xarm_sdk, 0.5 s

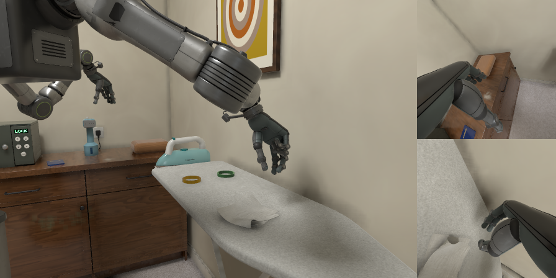R 346 -678 996, -51 -20 -84, 74 -59 -31, 30, tips 18 32 148, 28 80 149, 8 80 149, -12 48 78, -26 46 71. L 729 265 1195, 0 0 -100, -100 0 0, 114, tips 18 13 147, 25 -124 148, 5 -124 149, -15 -125 145, -33 -123 122. Camera -483 -795 1205, 92 35 -15, 35 -93 -1
right.set_servo_cartesian([345.6, -678.1, 995.7, -159.6, 26.6, 60.8])
right.set_gripper_position(226)
right.move_thumb(18.1, 31.7, 147.7)
right.move_index(27.8, 79.9, 149.4)
right.move_middle(7.6, 79.8, 149.2)
right.move_ring(-11.7, 48.3, 78.2)
right.move_little(-25.6, 46.4, 71.1)
left.set_servo_cartesian([729.1, 264.8, 1195.0, 179.9, 0.1, -90.0])
left.set_gripper_position(850)
left.move_thumb(17.9, 12.6, 147.0)
left.move_index(25.1, -124.1, 148.4)
left.move_middle(4.8, -124.5, 149.1)
left.move_ring(-14.9, -125.3, 144.6)
left.move_little(-33.4, -122.9, 122.4)

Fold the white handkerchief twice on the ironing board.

right.set_servo_cartesian([334.4, -666.9, 987.7, -160.5, 19.7, 75.4])
right.set_gripper_position(337)
right.move_thumb(18.1, 23.9, 147.7)
right.move_index(27.8, 87.6, 149.4)
right.move_middle(7.6, 87.5, 149.3)
right.move_ring(-11.7, 48.5, 77.8)
right.move_little(-25.4, 46.5, 71.1)
left.set_servo_cartesian([729.1, 264.7, 1195.1, 179.9, 0.1, -90.0])
